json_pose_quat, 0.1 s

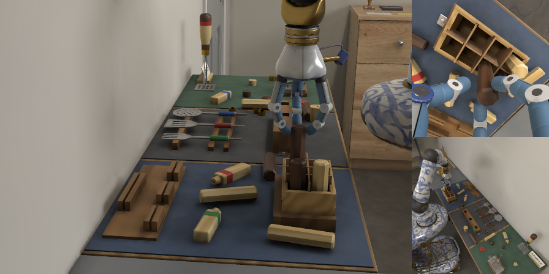R 379 343 166, -1 -1 -100, -7 100 -1, 30, tips 0 -22 146, 20 12 147, -20 11 147. Base. Camera 411 1467 512, 11 -94 -32, -99 -12 0
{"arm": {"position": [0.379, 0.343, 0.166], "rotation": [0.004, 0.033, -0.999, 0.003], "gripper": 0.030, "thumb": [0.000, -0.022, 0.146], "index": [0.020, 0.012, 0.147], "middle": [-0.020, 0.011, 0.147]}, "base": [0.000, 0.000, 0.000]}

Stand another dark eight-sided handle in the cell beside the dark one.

{"arm": {"position": [0.379, 0.342, 0.137], "rotation": [0.003, 0.034, -0.999, 0.002], "gripper": 0.015, "index": [0.012, 0.011, 0.144], "middle": [-0.012, 0.010, 0.144]}}
